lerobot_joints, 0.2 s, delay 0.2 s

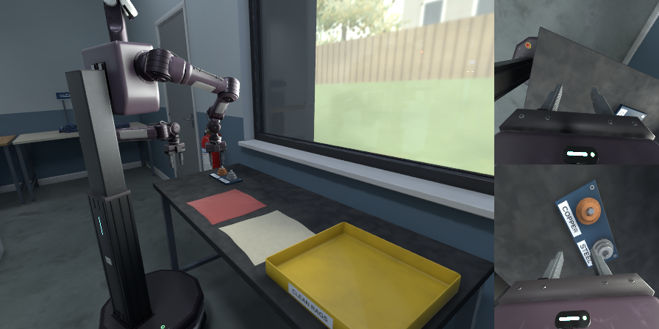R joints 69 25 -103 80 -65 -15 95, 462 -103 105, 0 0 -100, 76 -65 0, 52. L joints -11 10 -35 107 38 -93 85, 340 102 103, 0 0 -100, 100 -5 0, 56. Torso joints 911. Base. Camera -614 -1138 526, 76 58 -28, 59 -80 -5
{"right_j1.pos": 69.5, "right_j2.pos": 24.5, "right_j3.pos": -103.3, "right_j4.pos": 80.0, "right_j5.pos": -64.9, "right_j6.pos": -14.9, "right_j7.pos": 94.6, "right_grip.pos": 47, "left_j1.pos": -10.8, "left_j2.pos": 10.2, "left_j3.pos": -34.9, "left_j4.pos": 107.1, "left_j5.pos": 37.8, "left_j6.pos": -93.0, "left_j7.pos": 85.3, "left_grip.pos": 51, "t1.pos": 911.4, "forward.pos": 0.0, "left.pos": 0.0, "turn_left.pos": 0.0}

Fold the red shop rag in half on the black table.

{"right_j1.pos": 71.6, "right_j2.pos": 32.0, "right_j3.pos": -109.5, "right_j4.pos": 94.2, "right_j5.pos": -61.6, "right_j6.pos": -17.4, "right_j7.pos": 83.2, "right_grip.pos": 50, "left_j1.pos": -6.7, "left_j2.pos": 10.3, "left_j3.pos": -43.9, "left_j4.pos": 104.8, "left_j5.pos": 41.0, "left_j6.pos": -93.7, "left_j7.pos": 94.3, "left_grip.pos": 51, "t1.pos": 911.0, "forward.pos": 0.1, "left.pos": -0.1, "turn_left.pos": 0.0}
